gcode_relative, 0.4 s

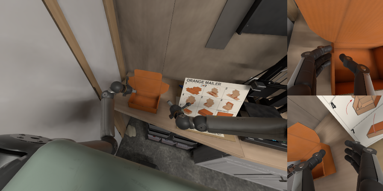R 575 -83 123, 81 16 -57, -25 -79 -57, 51, tips 0 -35 145, 23 34 147, 0 34 147, -23 34 147. L 644 263 113, 63 -13 -76, -10 -99 9, 20, tips 0 20 145, 23 -17 146, 0 -18 147, -23 -18 147. Base. Camera 130 20 718, 62 17 -77, 26 -97 0

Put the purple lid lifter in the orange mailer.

T1 G91 G1 X-29.4 Y-64.4 Z-7.7 A10.2 B7.8 C-5.7 S52.0
T2 G91 G1 X-21.9 Y-10.3 Z24.3 A0.7 B-13.5 C1.8 S40.2
T2 M100 (thumb) 0.0 4.7 -0.3
T2 M100 (index) 0.0 -6.4 -0.8
T2 M100 (middle) 0.0 -5.9 0.0
T2 M100 (ring) 0.0 -6.0 0.0
